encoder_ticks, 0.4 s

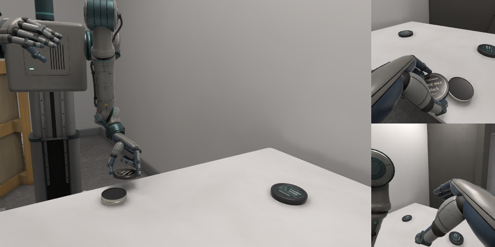R joints 149 65 39 137 71 -5 -99, 419 17 428, -3 83 -56, 79 37 50, 93, tips 15 -10 122, 21 103 119, 4 105 123, -13 105 119, -28 101 98. L joints 116 -10 4 136 2 81 42, 413 206 56, 53 -31 -79, -49 -87 1, 42, tips 17 -8 122, 15 -96 121, 7 -33 76, -8 -29 69, -17 -31 61. Torso joints 815. Camera 1262 39 465, -88 38 -27, 39 92 5
3738,2783,2494,3609,2860,1986,925,93,15,-10,122,21,103,119,4,105,123,-13,105,119,-28,101,98,3367,1937,2090,3597,2071,2967,2521,42,17,-8,122,15,-96,121,7,-33,76,-8,-29,69,-17,-31,61,815

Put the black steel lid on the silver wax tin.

3736,2782,2496,3609,2861,1987,924,93,15,-10,122,21,103,119,4,105,123,-13,105,119,-28,101,98,3353,1945,2139,3500,2152,2895,2472,27,18,-13,122,15,-92,122,7,-33,77,-8,-29,69,-17,-31,61,815
